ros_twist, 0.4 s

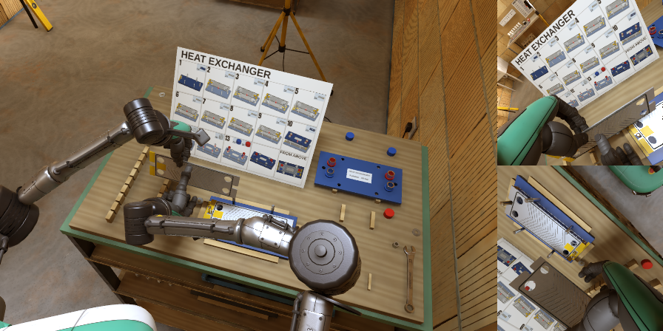R 511 67 179, 99 0 -15, -15 -1 -99, 90, tips 15 -6 124, 24 100 125, 6 99 125, -10 40 66, -22 39 60. L 552 102 211, -14 0 -99, -99 0 14, 0, tips 15 -42 124, 23 -54 125, 7 -53 125, -10 -43 56, -22 -42 51. Base. Camera 85 -162 907, 58 13 -81, 26 -97 4

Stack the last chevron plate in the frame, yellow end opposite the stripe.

right_twist: {linear: {x: 0.010, y: 0.001, z: -0.002}, angular: {x: 0.03, y: 0.02, z: 0.03}}
right_gripper: {position: 0.090}
right_thumb: {thumb_x: 0.000, thumb_y: 0.000, thumb_z: 0.000}
right_index: {index_x: 0.000, index_y: 0.000, index_z: 0.000}
right_middle: {middle_x: 0.000, middle_y: 0.000, middle_z: 0.000}
right_ring: {ring_x: 0.000, ring_y: 0.000, ring_z: 0.000}
right_little: {little_x: 0.000, little_y: 0.000, little_z: 0.000}
left_twist: {linear: {x: 0.000, y: 0.000, z: 0.000}, angular: {x: 0.00, y: 0.00, z: 0.00}}
left_gripper: {position: 0.000}
left_thumb: {thumb_x: 0.000, thumb_y: 0.000, thumb_z: 0.000}
left_index: {index_x: -0.001, index_y: 0.006, index_z: -0.004}
left_middle: {middle_x: 0.000, middle_y: 0.000, middle_z: 0.000}
left_ring: {ring_x: 0.000, ring_y: 0.000, ring_z: 0.000}
left_little: {little_x: 0.000, little_y: 0.000, little_z: 0.000}
cmd_vel: {linear: {x: 0.000, y: 0.000}, angular: {z: 0.000}}
